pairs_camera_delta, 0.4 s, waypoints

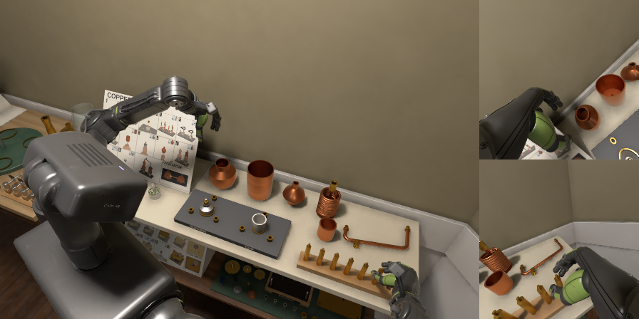R 386 304 892, -30 5 95, 91 -27 31, 22, tips 15 28 124, 23 65 126, 6 66 125, -10 40 66, -21 39 59. L -102 -87 1059, -1 74 67, -53 56 -63, 58, tips 15 -10 124, 23 -83 126, 6 -83 125, -10 -40 66, -21 -39 60. Base. Camera 909, 1 -74 -67

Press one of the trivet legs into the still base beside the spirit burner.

R: position x=+0 y=+5 z=+4 rotation rx=-0.1 ry=+0.0 rz=+0.0 grip=-3 thumb thumb_x=+0 thumb_y=+3 thumb_z=+0 index index_x=+0 index_y=-4 index_z=+0 middle middle_x=+0 middle_y=-2 middle_z=+0 ring ring_x=+0 ring_y=+0 ring_z=+0 little little_x=+0 little_y=+0 little_z=+0 | L: position x=+0 y=+0 z=-1 rotation rx=+0.0 ry=+0.0 rz=-0.1 grip=+1 thumb thumb_x=+0 thumb_y=+0 thumb_z=+0 index index_x=+0 index_y=+0 index_z=+0 middle middle_x=+0 middle_y=-1 middle_z=+0 ring ring_x=+0 ring_y=+0 ring_z=-1 little little_x=+0 little_y=+0 little_z=+0
